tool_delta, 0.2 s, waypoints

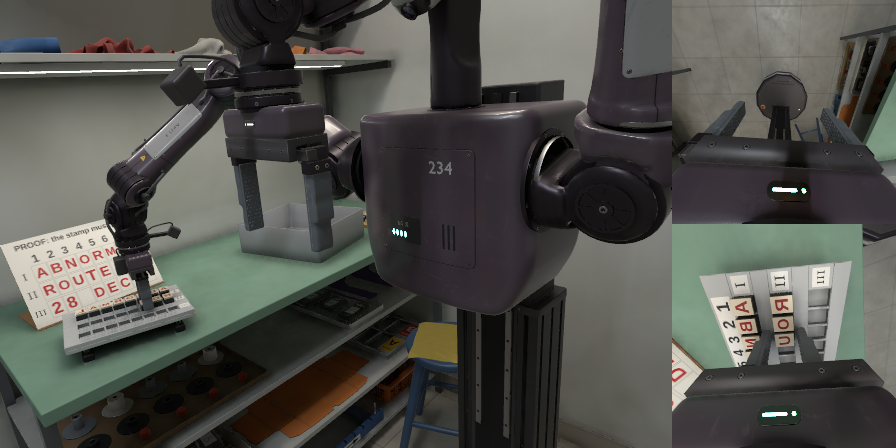R -461 405 918, 0 100 0, 53 0 -85, 38. L -64 125 444, 0 100 0, -66 0 75, 110. Base. Camera 469, -2 27 96, 100 8 0

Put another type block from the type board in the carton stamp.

R501498480500500500500 L500500500 B500500500
